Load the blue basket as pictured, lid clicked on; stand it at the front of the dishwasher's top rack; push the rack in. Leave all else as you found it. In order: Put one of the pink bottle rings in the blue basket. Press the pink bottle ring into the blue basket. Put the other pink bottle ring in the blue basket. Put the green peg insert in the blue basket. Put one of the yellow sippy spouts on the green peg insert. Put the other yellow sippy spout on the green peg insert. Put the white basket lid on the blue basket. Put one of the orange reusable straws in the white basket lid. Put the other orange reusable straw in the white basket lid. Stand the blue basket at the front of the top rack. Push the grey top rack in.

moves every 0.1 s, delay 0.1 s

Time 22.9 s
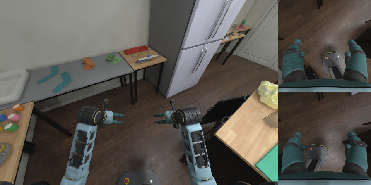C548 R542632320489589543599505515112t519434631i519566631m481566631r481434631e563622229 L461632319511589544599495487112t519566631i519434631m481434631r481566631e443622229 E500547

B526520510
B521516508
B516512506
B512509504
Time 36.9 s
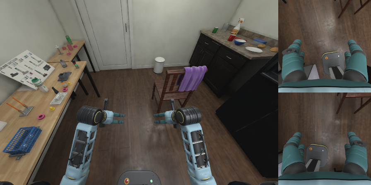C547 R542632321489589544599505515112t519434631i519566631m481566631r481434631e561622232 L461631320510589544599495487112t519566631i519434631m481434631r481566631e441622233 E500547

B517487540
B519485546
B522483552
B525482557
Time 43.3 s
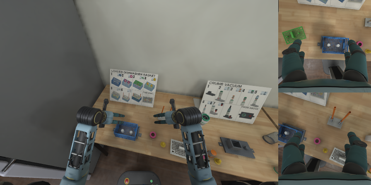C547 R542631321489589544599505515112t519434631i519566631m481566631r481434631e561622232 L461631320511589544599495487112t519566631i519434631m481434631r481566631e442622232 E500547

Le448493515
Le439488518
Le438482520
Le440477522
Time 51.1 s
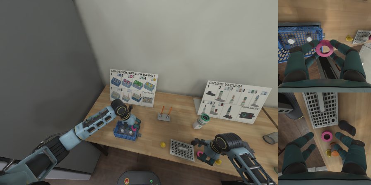C547 R596665282500600500543500590052t519466631i519534631m481534631r481466631e602600206 L492655316536593493592464482026t519521630i519479630m481480630r481520630e418606269 E500547

L477510502
L490508501
L497505499
hold
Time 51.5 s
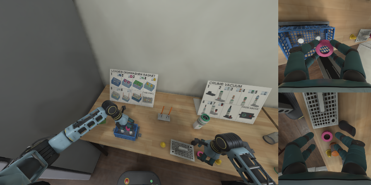C547 R596665282500600500543500590052t519466631i519534631m481534631r481466631e602600206 L484658317540591492590459483026t519521630i519479630m481480630r481520630e411605265 E500547

hold
hold
L497512498501500499500
L496525498
L498537497
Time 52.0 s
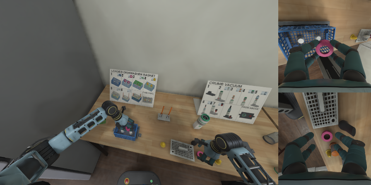C547 R596665282500600500543500590052t519466631i519534631m481534631r481466631e602600206 L484659317540591492590459483026t519521630i519479630m481480630r481520630e411605265 E500547

L502540497
L503536498
L504529498
L502521498
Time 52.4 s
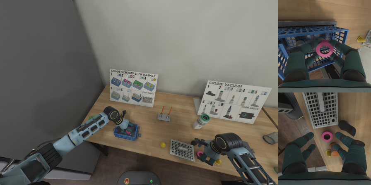C547 R596665282500600500543500590052t519466631i519534631m481534631r481466631e602600206 L484672316541591492589459483026t519521630i519479630m481480630r481520630e414608263 E500547

L502516498
L501510499
L500506499
hold
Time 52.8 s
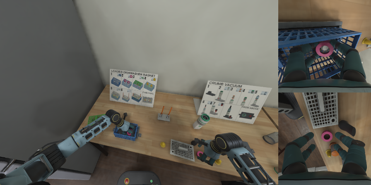C547 R596665282500600500543500590052t519466631i519534631m481534631r481466631e602600206 L485678316540591492589459483026t519521630i519479630m481480630r481520630e416609262 E500547

hold
hold
hold
R507507500i500499500m500499500r500501500 Lt499493498i501513496m501511496r501488496
R514515499t500508499i500488498m500488498r500512498 Lt500498499i500504499m500504499r500496499
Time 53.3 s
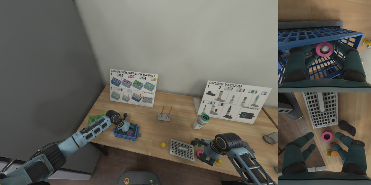C547 R596665282500600500543500590052t519466631i519534631m481534631r481466631e602600206 L485679316540591492589459483025t519521630i519479630m481480630r481520630e416610262 E500547

R516522499t500503500i500497500m500497500r500503500 Lt500501500i500499500m500499500r500501500
R513525499t500511498i500483497m500483497r500517497 Lt500503500i500497500m500497500r500503500
R507526499t500499501i500503501m500503501r500497501 Li500497500
R502526499
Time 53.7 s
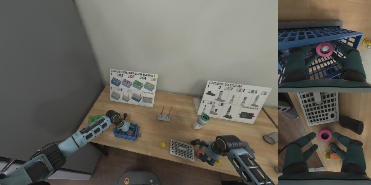C547 R601673282500600500543500590035t519473630i519524630m481524630r481476630e602600207 L485679316540591492589459483029t519524630i519478630m481478630r481524631e416610262 E500547

R499522499 Li500497500m500498500
R499518499 L499497499
R499512499 L497482500i500497501
L495465500i500497501m500498501
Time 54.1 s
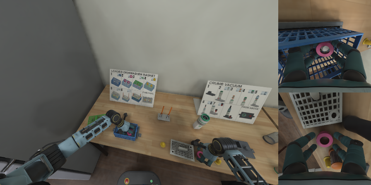C547 R601680282500600500543500590045t519469631i519530631m481530631r481470631e601602209 L485678316540591492590459483032t519525630i519476630m481476630r481524630e416609262 E500547

R499502499 L493452500i500499500m500499500e481488504
L490448501500500500500i500501500
L478456506502497502500i500501500r500501500
L467467510504495504500t500501500i500500501m500499500
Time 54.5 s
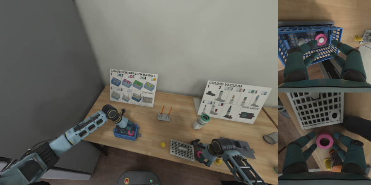C547 R601681282500600500543500590045t519469631i519531631m481531631r481469631e600603209 L482663317540591493590459483033t519525630i519475630m481475630r481524630e411606263 E500547

L471482509503495504500t500502501i500499501m500499501r500502501
L482492505m500498501
Li500499500
L498499500500500501500
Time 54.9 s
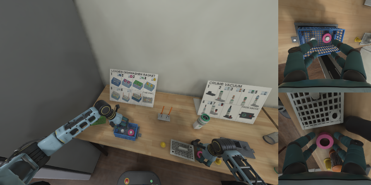C547 R601681282500600500543500590045t519469631i519531631m481531631r481469631e601603209 L474657320537593498592463486036t519526631i519474631m481474631r481526631e405602262 E500547

Lt499500500
hold
Rt500512500i500488500m500488500r500512500 L489499503502498502500
R500500499t500504499i500495499m500495499r500505499 L468499510504494505500
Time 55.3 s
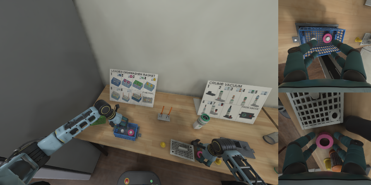C547 R601681282500600500543500590045t519469631i519531631m481531631r481469631e600603209 L474657320536593498592464486036t518527631i519474631m481474631r481526631e404602262 E500547

R501500499t500504500i500496500m500496500r500504500 L449499517507490508500
Rt500505500i500495500m500495500r500505500 L439499521509488510500
R500499500t500505500i500496500m500496500r500504500 L436500522509488511500
Rt500505500i500495500m500495500r500505500 L436502522509488511500
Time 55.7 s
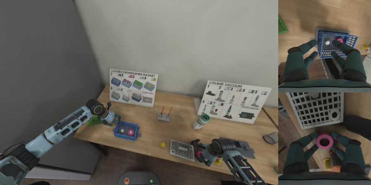C547 R601681282500600500543500590030t519477631i519524631m481524631r481477631e601603209 L458656326527596509596473494036t518527631i519474631m481474631r481526631e399599259 E500547

Rt500503499i500495499m500495499r500504499 L436504523508488512500e483484493
Rt500508497i500488496m500488496r500511496 L436506523508487512500
Rt500513495i500481493m500481493r500518493 L436507522508487513500
Rt500513495i500480492m500480492r500519493 L437508522508487513500
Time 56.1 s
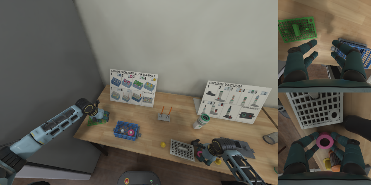C547 R601682282500600500543500590027t519479631i519522631m481522631r481478631e601603209 L435658334512597521599486506036t518527631i519474631m481474631r481526631e393594256 E500547

L444510519507489512500
Rm500481493 L457513515505492509500
R500493499i500481493 L473512509503495506500
R500482499 L487510504
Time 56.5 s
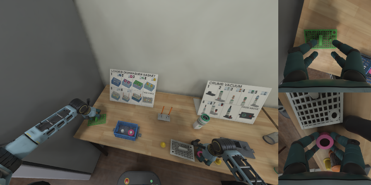C547 R601681282500600500543500590025t519480630i519522631m481521630r481479630e601603209 L417662340497596528598498518036t518527631i519474631m481474631r481526631e391592255 E500547

R500465499499503501500 L496506501
R500450499498508502500
R493443501496514503500 L500501499
R481444505495517503500
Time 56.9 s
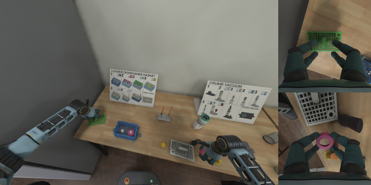C547 R601669282499600499547501588025t519480630i519522631m481521630r481479630e602601207 L415664341495596529598499519036t518527631i519474631m481474631r481526631e392593256 E500547

R465455510495519504500
R451470515495518504500
R441482517496517504500e493519531
R436488519496516505500e501513536
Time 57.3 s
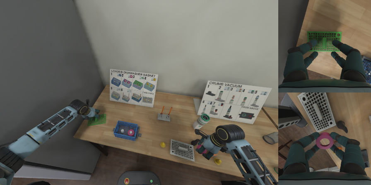C547 R589655285494600495565508576025t519480630i519522631m481521630r481479630e601604211 L415664341495596529598499519036t518527631i519474631m481474631r481526631e392593256 E500547

R436490518496516505500e508506540
R436490518496517505500e509504543
R436490517497517505500e505504546
R436490518497517505500e500505547
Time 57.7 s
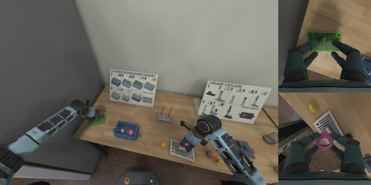C547 R567652292489599492578514562025t519480630i519522631m481521630r481479630e602607224 L415664341495596529598499519036t518527631i519474631m481474631r481526631e392593255 E500547

R436491517497516506500e489509545
R436492518497516506500e480511543
R436494518497516506500e472514539
R436495518498517506500e465515534
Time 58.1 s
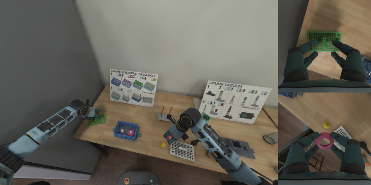C547 R545649298483598491587520545025t519480630i519522631m481521630r481479630e599610239 L415664341495596529598499519036t518527631i519474631m481474631r481526631e392593255 E500547

R435497518499517506500
R435498518500517506500
R435500518500516506500
R435500517500516506500
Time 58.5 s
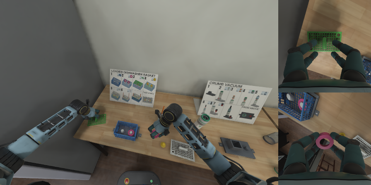C547 R524648304475597493593526527025t519480630i519522631m481521630r481479630e586615250 L415664341495596529598499519036t518527631i519474631m481474631r481526631e392593255 E500547

R435501517500516506500
R435501518501517507500
R435501518501517507500
R435501518501517506500
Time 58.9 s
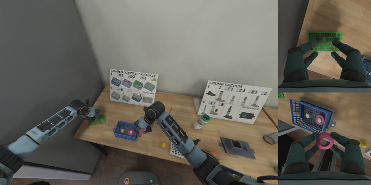C547 R502649310468595497594532509025t519480630i519522631m481521630r481479630e569618255 L415664341495596529598499519036t518527631i519474631m481474631r481526631e392593255 E500547

R436502517501517506500e455494512
R438505517501517506500e459491512
R450512513501515506500e471492509
R470520508501511505500e484497502
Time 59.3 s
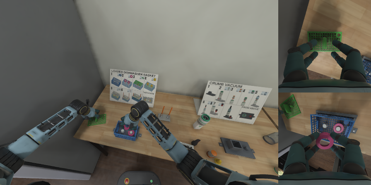C547 R480651316463593504592537490025t519480630i519522631m481521630r481479630e554616259 L415664341495596529598499519036t518527631i519474631m481474631r481526631e393593255 E500547

R488522502501507503500e495501497
R497517499501504502500
R500510499
R501504499
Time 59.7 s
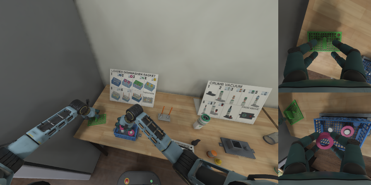C547 R474657318461592507590540483025t519480630i519522631m481521630r481479630e550616260 L415664341495596529598499519036t518527631i519474631m481474631r481526631e392593255 E500547

hold
R501500499t499511497i501480493m501481493r501518494
hold
hold
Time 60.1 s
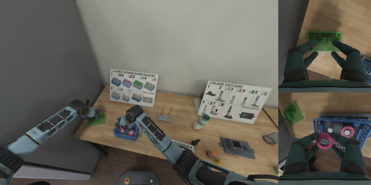C547 R474658318460591508590540483025t519480630i519522631m481521630r481479630e550616259 L415664341495596529598499519036t518527631i519474631m481474631r481526631e393593255 E500547

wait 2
R502500499 L502499499
R503500499
hold
R502499499 L502499499
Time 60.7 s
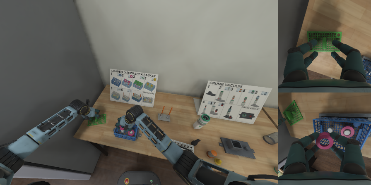C547 R475658318460591508590540483026t519479631i519521631m481521630r481479630e550616259 L416664341495596529598499519036t518527631i519474631m481474631r481526631e393593255 E500547

hold
hold
hold
R500512500
R498526501
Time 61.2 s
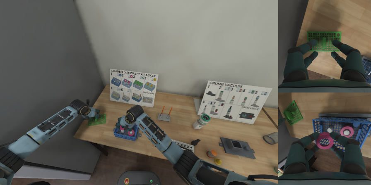C547 R475658318460591508590540483026t519479631i519521631m481521630r481479630e550616259 L416664341495596529598499519036t518527631i519474631m481474631r481526631e393593255 E500547

R497537501
R496539500e498498504
R497535500e499497506
R497529500e501497508
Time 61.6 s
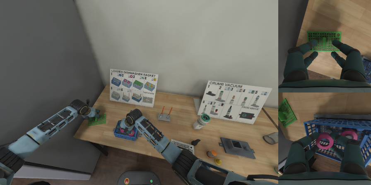C547 R473670318460592507590540483026t519479631i519521631m481521630r481479631e549616259 L416664341495596529598499519036t518527631i519474631m481474631r481526631e393593255 E500547

R498521500e500497506
R499515499e499498504
R500509499
R500505499
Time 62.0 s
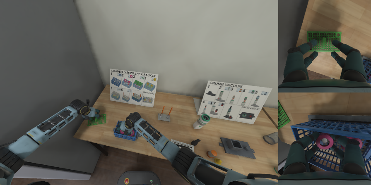C547 R472677319460592508590540483026t519479631i519521631m481521630r481479631e549615261 L416664341495596529598499519036t518527631i519474631m481474631r481526631e393593255 E500547

hold
hold
R501500499
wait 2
Rt500506498i501490497m501490497r501510497 L500511501t500498500i500503500m500503500r500497500
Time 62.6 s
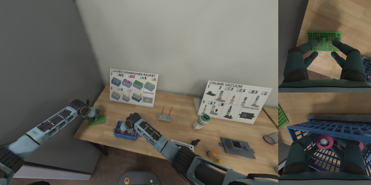C547 R472678319460591508590540483026t519479631i519521631m481521630r481479631e548615261 L416664341495596529598499519036t518527631i519474631m481474631r481526631e393593255 E500547

Rt500499500i500499500m500499500r500499500 L499522504500499501500t500494499i500509498m500509498r500490498
Rt500498500i500502500m500502500r500498500 L499530505t500498499i500503499m500503499r500497499
R501499500500500501500t500496500i500504500m500504500r500496500 L500530504t500493498i500510497m500510497r500490497
L500526502t500498500i500502500m500502500r500497500
